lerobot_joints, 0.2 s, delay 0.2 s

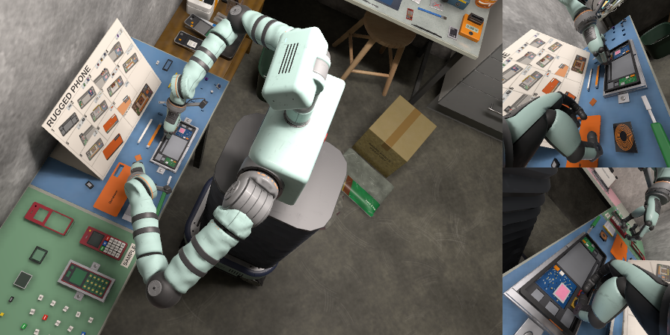R joints 60 39 -82 103 78 -53 3, 370 -21 815, 4 -13 -99, 4 99 -13, 1, tips 14 29 91, 15 47 92, 6 37 57. L joints 24 65 -44 123 -141 55 173, 374 196 863, -1 0 -100, -65 76 0, 14, tips 14 -21 91, 14 -58 92, 5 -36 62. Torso joints 294. Base. Camera 80 625 2297, -1 -40 -92, -91 -38 17
{"right_j1.pos": 59.8, "right_j2.pos": 38.7, "right_j3.pos": -81.6, "right_j4.pos": 103.1, "right_j5.pos": 77.7, "right_j6.pos": -53.0, "right_j7.pos": 3.3, "right_grip.pos": 1, "right_thumb_x.pos": 14.5, "right_thumb_y.pos": 28.6, "right_thumb_z.pos": 90.6, "right_index_x.pos": 15.4, "right_index_y.pos": 46.9, "right_index_z.pos": 92.2, "right_middle_x.pos": 5.6, "right_middle_y.pos": 37.3, "right_middle_z.pos": 57.4, "left_j1.pos": 24.1, "left_j2.pos": 64.9, "left_j3.pos": -44.4, "left_j4.pos": 123.3, "left_j5.pos": -141.4, "left_j6.pos": 55.5, "left_j7.pos": 172.9, "left_grip.pos": 17, "left_thumb_x.pos": 14.4, "left_thumb_y.pos": -20.6, "left_thumb_z.pos": 90.7, "left_index_x.pos": 14.4, "left_index_y.pos": -57.8, "left_index_z.pos": 91.9, "left_middle_x.pos": 5.3, "left_middle_y.pos": -36.3, "left_middle_z.pos": 62.2, "t1.pos": 294.3, "forward.pos": 0.0, "left.pos": 0.0, "turn_left.pos": 0.0}

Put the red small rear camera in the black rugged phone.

{"right_j1.pos": 59.8, "right_j2.pos": 38.7, "right_j3.pos": -81.6, "right_j4.pos": 103.1, "right_j5.pos": 77.8, "right_j6.pos": -53.0, "right_j7.pos": 3.3, "right_grip.pos": 4, "right_thumb_x.pos": 14.6, "right_thumb_y.pos": 26.5, "right_thumb_z.pos": 90.6, "right_index_x.pos": 15.4, "right_index_y.pos": 49.0, "right_index_z.pos": 92.3, "right_middle_x.pos": 5.6, "right_middle_y.pos": 37.3, "right_middle_z.pos": 57.3, "left_j1.pos": 24.1, "left_j2.pos": 64.9, "left_j3.pos": -44.5, "left_j4.pos": 123.3, "left_j5.pos": -141.4, "left_j6.pos": 55.5, "left_j7.pos": 172.9, "left_grip.pos": 17, "left_thumb_x.pos": 14.5, "left_thumb_y.pos": -20.8, "left_thumb_z.pos": 90.7, "left_index_x.pos": 14.4, "left_index_y.pos": -57.9, "left_index_z.pos": 91.9, "left_middle_x.pos": 5.3, "left_middle_y.pos": -36.5, "left_middle_z.pos": 61.7, "t1.pos": 294.3, "forward.pos": 0.0, "left.pos": 0.0, "turn_left.pos": 0.0}
